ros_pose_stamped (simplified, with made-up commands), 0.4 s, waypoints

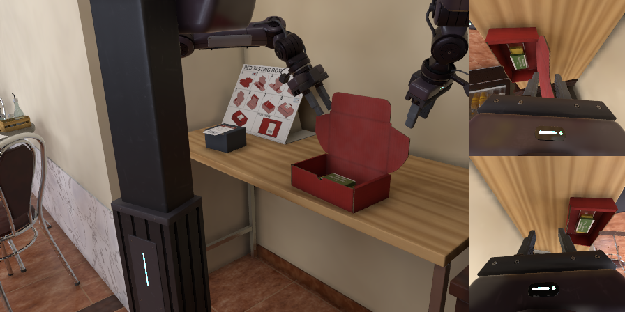R 376 -432 218, 38 27 -88, -88 39 -25, 46. L 441 -171 208, 0 -54 -84, 89 -39 25, 32. Base. Camera -666 -568 481, 79 52 -33, 53 -85 -6
right_pose: {position: {x: 0.3764, y: -0.4320, z: 0.2182}, orientation: {x: -0.550, y: 0.800, z: 0.006, w: 0.240}}
right_gripper: {position: 0.0463}
left_pose: {position: {x: 0.4408, y: -0.1707, z: 0.2081}, orientation: {x: 0.821, y: 0.497, z: -0.145, w: 0.241}}
left_gripper: {position: 0.0319}
base: {forward: 0.0000, left: 0.0000, turn_left: 0.000}

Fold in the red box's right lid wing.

right_pose: {position: {x: 0.3448, y: -0.4183, z: 0.2212}, orientation: {x: -0.550, y: 0.800, z: 0.007, w: 0.240}}
left_pose: {position: {x: 0.4151, y: -0.1865, z: 0.1676}, orientation: {x: 0.807, y: 0.476, z: -0.207, w: 0.281}}
left_gripper: {position: 0.0148}
base: {forward: 0.0001, left: 0.0000, turn_left: 0.000}
